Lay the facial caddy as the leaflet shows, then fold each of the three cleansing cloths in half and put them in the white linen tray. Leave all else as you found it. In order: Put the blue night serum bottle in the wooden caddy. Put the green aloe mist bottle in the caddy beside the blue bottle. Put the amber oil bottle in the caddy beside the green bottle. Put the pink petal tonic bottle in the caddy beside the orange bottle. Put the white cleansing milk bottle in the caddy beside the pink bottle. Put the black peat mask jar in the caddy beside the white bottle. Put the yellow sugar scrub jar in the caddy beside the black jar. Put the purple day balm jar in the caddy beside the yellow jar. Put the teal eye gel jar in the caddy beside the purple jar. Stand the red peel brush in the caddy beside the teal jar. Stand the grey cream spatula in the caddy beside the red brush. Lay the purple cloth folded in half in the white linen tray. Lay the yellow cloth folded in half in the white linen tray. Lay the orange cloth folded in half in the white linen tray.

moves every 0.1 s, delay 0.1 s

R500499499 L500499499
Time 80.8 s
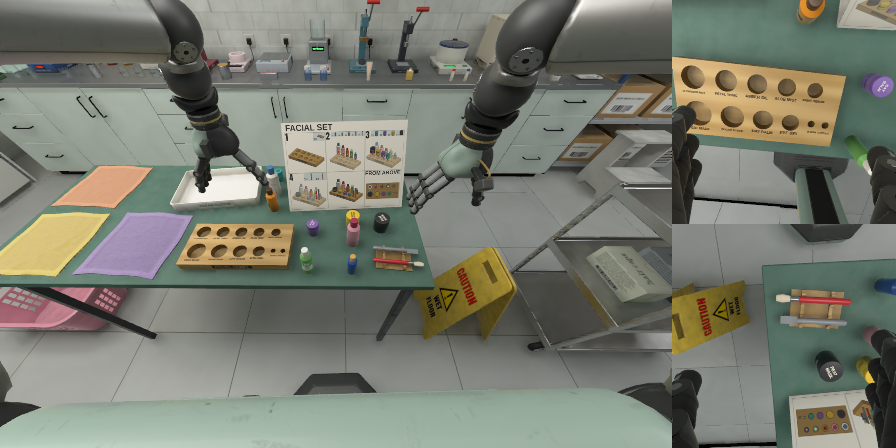C550 R562590341500600499400500499126t500425645i523574647m500574647r477574647e609502285 L436591362500600500600500501126t500576645i523426647m500426647r477426647e402503295

L505500497500498500500t500496500i500504500m500504500r500504500
L512501494500495500500t500492500i500508500m500508500r500508500
L519502491500491500500t500490500i500510500m500510500r500510500
L525502489500488500500t500490500i500510500m500510500r500510500
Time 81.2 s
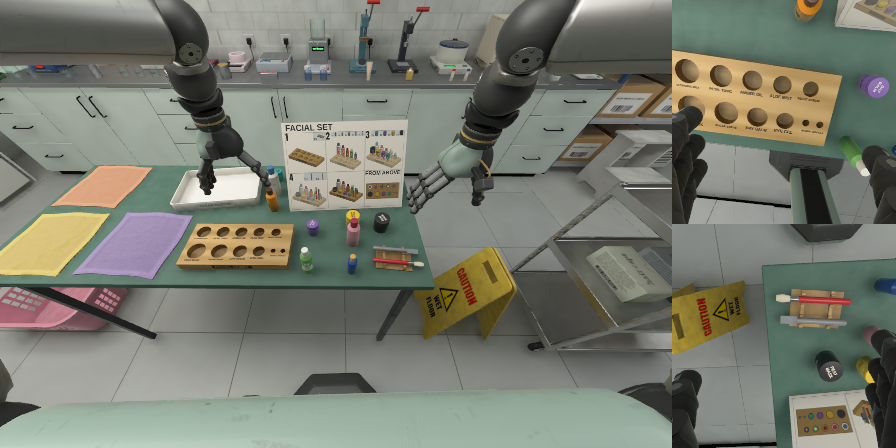C550 R562590341500600499400500499126t500425645i523574647m500574647r477574647e609502285 L440592360500600500600500509117t500568645i523434647m500434647r477434647e403504296

L527503487500486500500t500491500i500510500m500510500r500510500
L527503487500484500500t500492500i500510500m500510500r500510500
L526503488500484500500t500494500i500511500m500511500r500511500
L525502489500484500500t500494500i500511500m500511500r500511500
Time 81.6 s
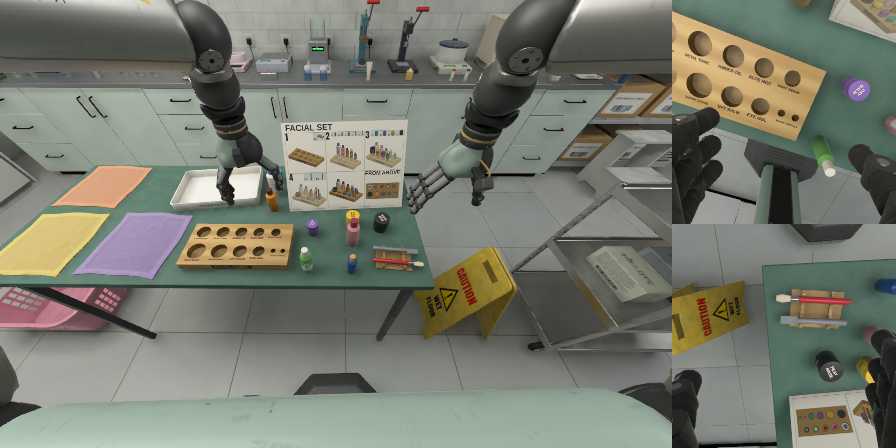C550 R562590341500600499400500499126t500425645i523574647m500574647r477574647e609502285 L452593355500600500595501531095t500559646i523446647m500446647r477446647e405505298

L525502489500484500500t500493500i500511500m500511500r500511500e511500506
L524503490500484499500t500492499i500511500m500511500r500511500e513495503
L522502490500484499500t500491499i500512500m500512500r500512500e513496503
L521502490500484500500t500491500i500512500m500512500r500512500
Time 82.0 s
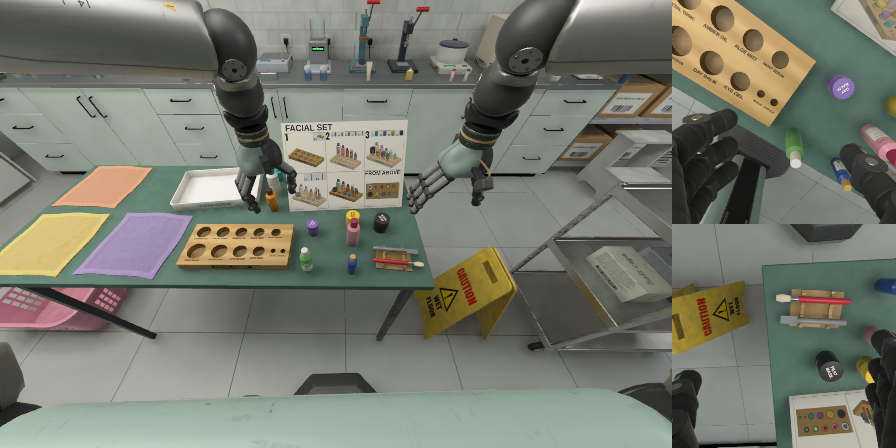C550 R562590341500600499400500499126t500425645i523574647m500574647r477574647e609502285 L461595351500600500586500551077t500552645i523458647m500458647r477458647e408504299

L521502490500484500500t500490500i500506500m500506500r500506500
L521503490500484500500t500490500i500505500m500505500r500505500
L521502491500484500500t500490500i500504500m500504500r500504500
L522502490500484500500t500490500e513501506
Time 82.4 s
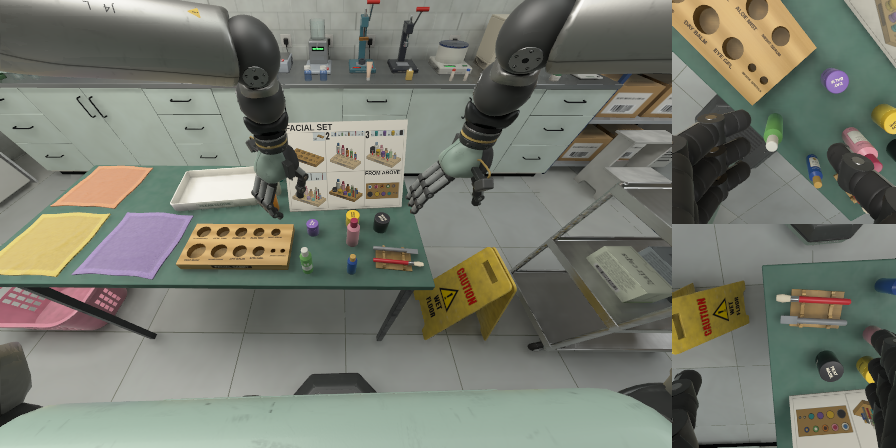C550 R562590341500600499400500499126t500425645i523574647m500574647r477574647e609502285 L471596347500600500571500570058t500542645i523467647m500467647r477467647e413505301

L521502490500484500500t500497499i500503499m500503499r500503499e515496503
L522501490501484499500t500487497i500508498m500508498r500508498e515496502
L521502490500484500500t500498500i500500499m500500499r500500499
L521502490500484500500t500497500i500501500m500501500r500501500
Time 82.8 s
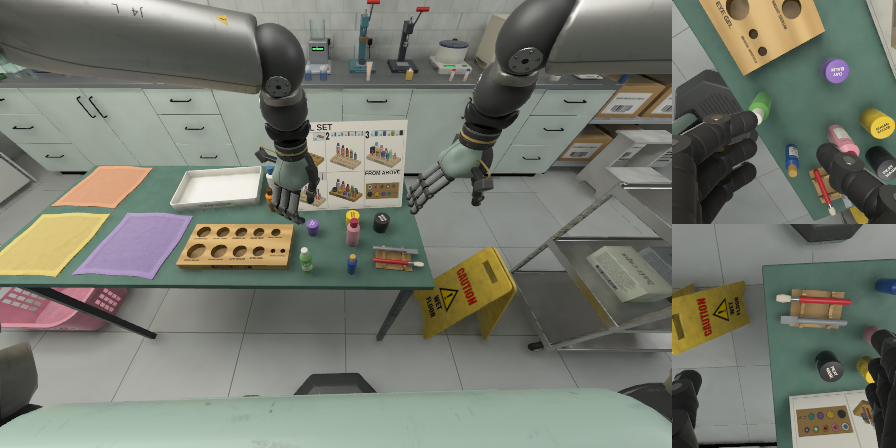C550 R562590341500600499400500499126t500425645i523574647m500574647r477574647e609502285 L481597343500600500552500585042t500532644i523473646m500473646r477473646e418504303

L522503490500484500500t500501501i500496501m500496501r500496501
L523503489500484499500
L524504489500484499500
L525505489500483500500
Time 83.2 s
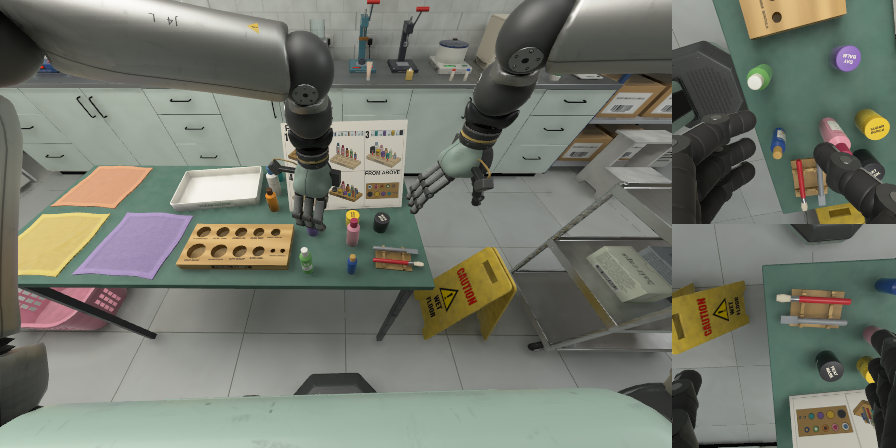C550 R562590341500600499400500499126t500425645i523574647m500574647r477574647e608502285 L491599339500600500529500596045t500532645i523470646m500470646r477470646e425506306

L525509489500484500500
L526514488500484500500
L525519490501487500500
L523525491501490500500
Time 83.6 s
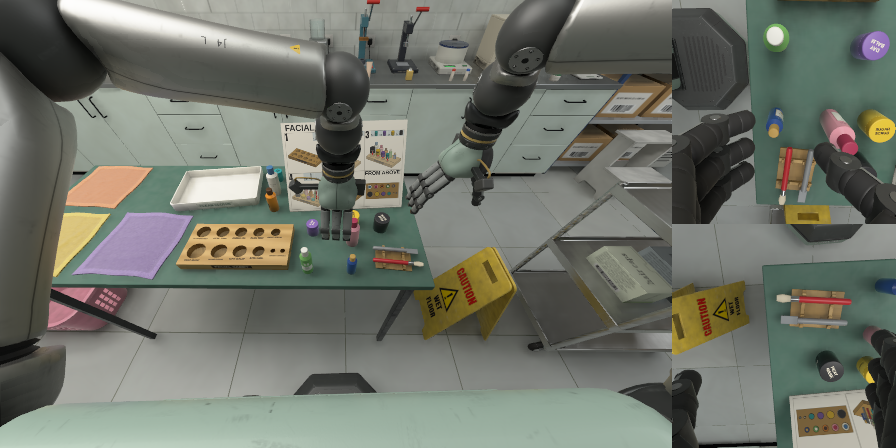C550 R562590341500600499400500499126t500425645i523574647m500574647r477574647e608502285 L502604334499600500506500600045t500532645i523469647m500469647r477469647e433510309

L519528491500494499500
L514526493e515515507
L509521496
L506516497
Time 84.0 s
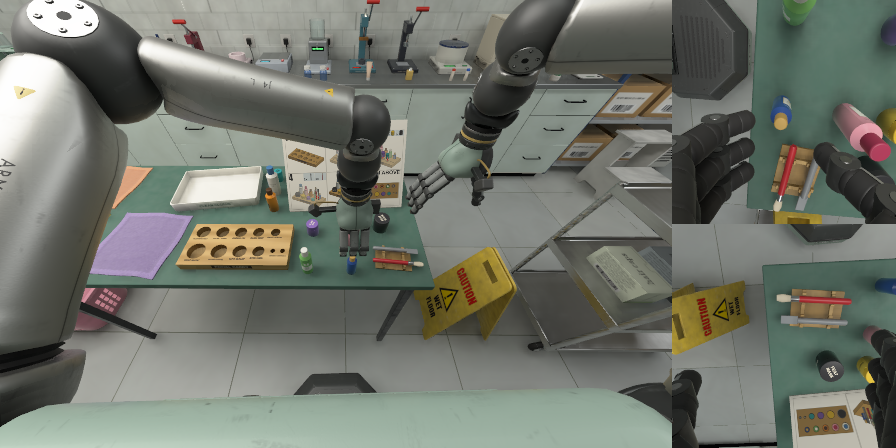C550 R562590341500600499400500499126t500425645i523574647m500574647r477574647e608502285 L510616331500600500498500600045t500532645i523469647m500469647r477469647e442518313

L503510498
hold
hold
hold
hold
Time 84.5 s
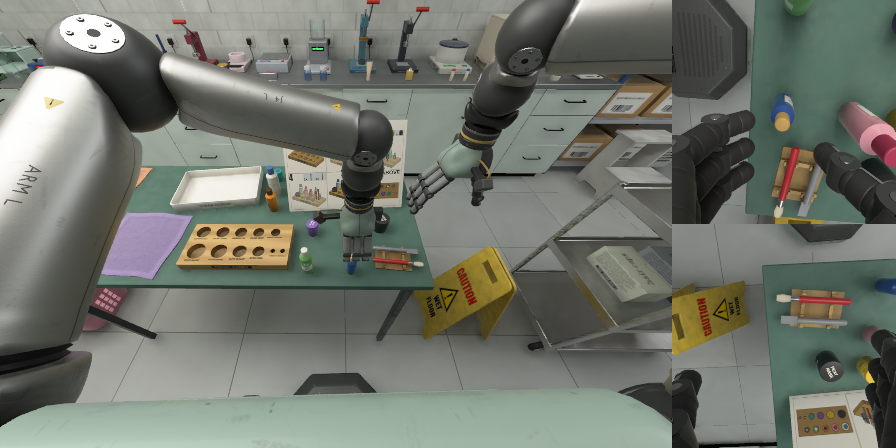C550 R562590341500600499400500499126t500425645i523574647m500574647r477574647e608502285 L512619331500600500498500600045t500532645i523469647m500469647r477469647e444520314

L499499498
L498498498
L498498498
hold
hold
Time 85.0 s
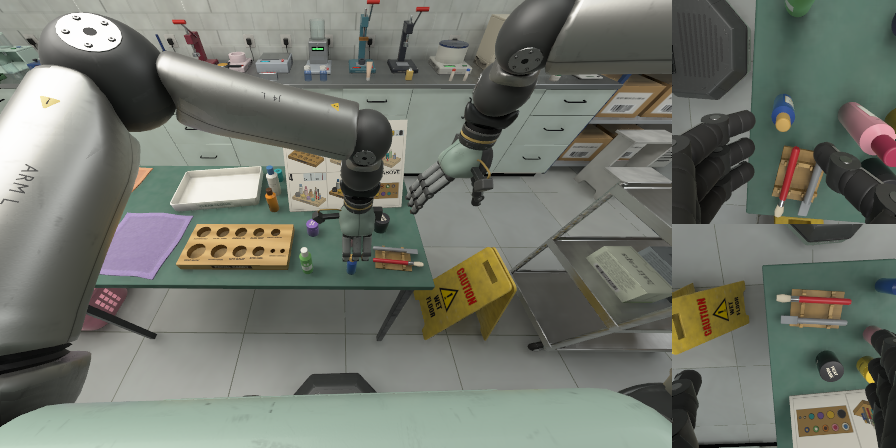C550 R562590341500600499400500499126t500425645i523574647m500574647r477574647e608502285 L511619331500600500498500600045t500532645i523469647m500469647r477469647e443520314

L499500499
L499504499
L499508498
L500511498
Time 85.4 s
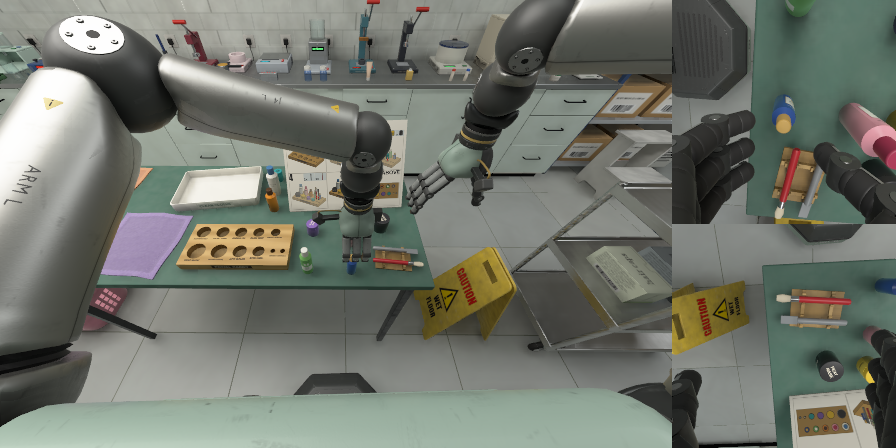C550 R562590341500600499400500499126t500425645i523574647m500574647r477574647e608502285 L511621331500600500498500600045t500532645i523469647m500469647r477469647e443521315

L500514499
L499516499
L499515499
L499513499
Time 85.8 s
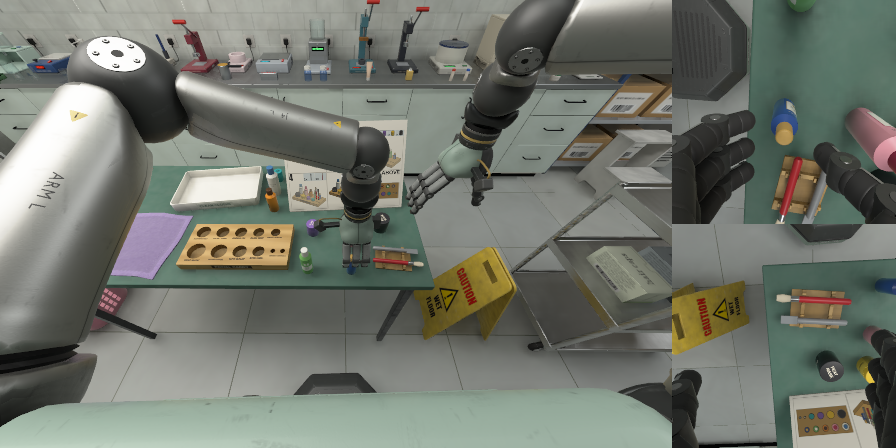C550 R562590341500600499400500499126t500425645i523574647m500574647r477574647e608502285 L511627331500600500498500600045t500532645i523469647m500469647r477469647e444524316

L499512498
L499510498
L499507499
hold
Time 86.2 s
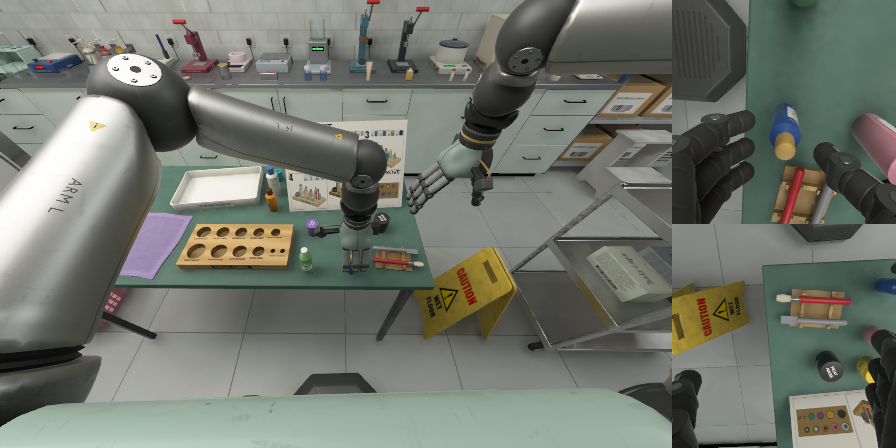C550 R562590341500600499400500499126t500425645i523574647m500574647r477574647e608502285 L512632330500600500498500600045t500532645i523469647m500469647r477469647e445528317

L499500499
Lt500498500i500502500m500502500r500502500
Lt500495500i500505500m500505500r500505500
Lt500492500i500508500m500508500r500508500
Lt500489500i500510500m500510500r500510500
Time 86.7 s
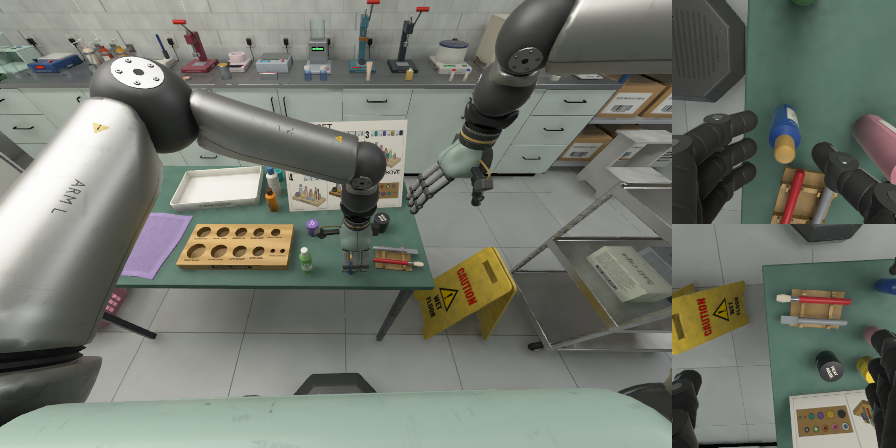C550 R562590341500600499400500499126t500425645i523574647m500574647r477574647e608502285 L512632330500600500498500600040t500530645i523472646m500472646r477472646e445528317

Lt500488500i500511500m500511500r500511500
Lt500488500i500511500m500511500r500511500
Lt500496499i500502500m500502500r500502500
Lt500499500i500501500m500501500r500501500
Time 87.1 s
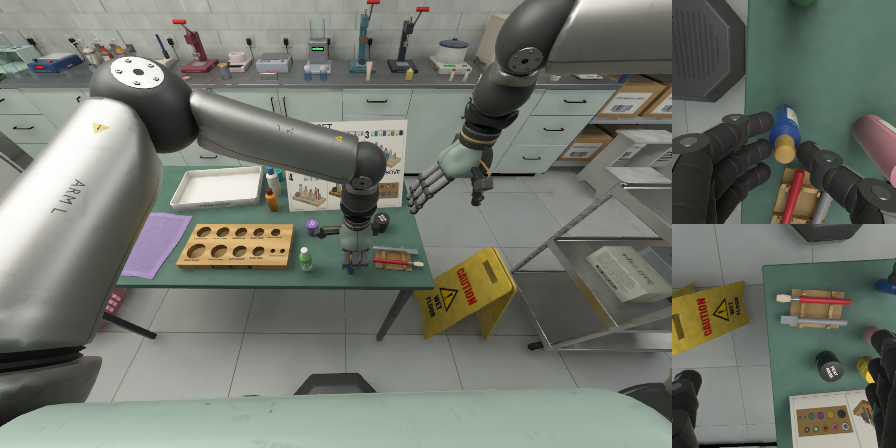C550 R562590341500600499400500499126t500425645i523574647m500574647r477574647e608502285 L511632330500600500498500600016t500518645i523484647m500484647r477484647e445528317

Lt500498500i500502500m500503500r500502500
Lt500497499i500502499m500502499r500502499
Lt500491496i500505498m500505498r500505498
Lt500486494i500507497m500507497r500507497
